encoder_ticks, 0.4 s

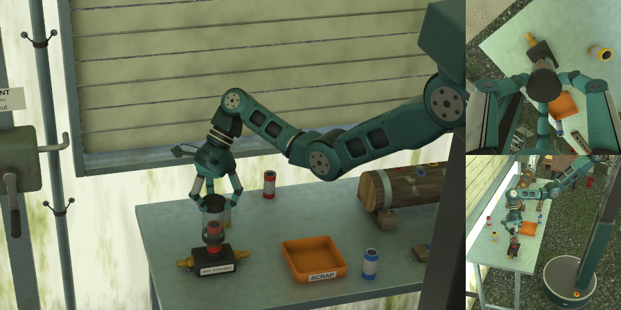R joints -33 41 60 40 -96 99, 475 341 198, 0 0 -100, 50 -87 0, 47, tips 0 -32 151, 28 16 152, -27 15 152. Torso joints 837. Base. Camera -963 666 1254, 82 -21 -53, -23 -97 2
1672,2511,2726,2504,957,3175,47,0,-32,151,28,16,152,-27,15,152,837,0,0,2048

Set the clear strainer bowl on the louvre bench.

1666,2476,2902,2467,971,3418,32,0,9,127,-20,-12,111,21,-11,112,837,0,0,2048
